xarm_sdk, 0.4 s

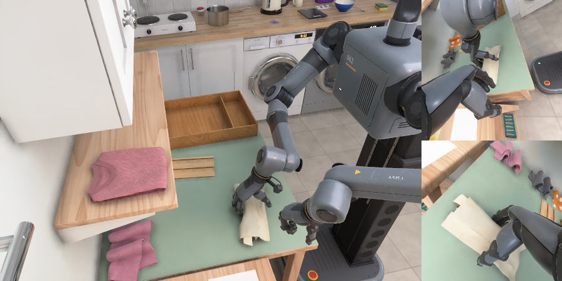R 467 111 856, -30 4 -95, 95 -11 -30, 84, tips 17 -3 124, 28 97 125, 6 97 125, -17 97 121. L 393 296 962, -10 19 -98, -43 88 21, 43, tips 17 -17 124, 26 -77 125, 6 -76 125, -13 -40 67. Base. Camera 681 720 1699, -9 -76 -64, -99 16 -5
right.set_servo_cartesian([466.8, 111.4, 856.4, -162.4, -0.2, 83.3])
right.set_gripper_position(741)
right.move_thumb(17.1, -3.4, 123.9)
right.move_index(28.1, 96.7, 124.9)
right.move_middle(5.6, 97.0, 125.2)
right.move_ring(-17.1, 96.8, 121.0)
left.set_servo_cartesian([393.3, 296.2, 962.0, 167.9, -0.3, -153.8])
left.set_gripper_position(379)
left.move_thumb(16.7, -17.0, 123.7)
left.move_index(26.2, -76.5, 125.0)
left.move_middle(5.6, -76.2, 124.9)
left.move_ring(-13.1, -40.2, 66.8)
base.move(0.0, 0.0, 0.0)

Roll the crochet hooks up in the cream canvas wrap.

right.set_servo_cartesian([439.5, 111.3, 856.4, -162.2, -0.3, 87.0])
right.set_gripper_position(735)
right.move_thumb(17.2, -3.3, 123.9)
right.move_index(28.6, 95.9, 124.9)
right.move_middle(5.6, 96.9, 124.2)
right.move_ring(-16.6, 96.2, 120.9)
left.set_servo_cartesian([393.3, 296.1, 962.1, 167.9, -0.2, -153.8])
left.set_gripper_position(376)
left.move_thumb(16.8, -16.8, 123.7)
left.move_index(26.0, -77.0, 124.9)
left.move_middle(5.6, -76.1, 125.0)
left.move_ring(-13.2, -40.0, 66.7)
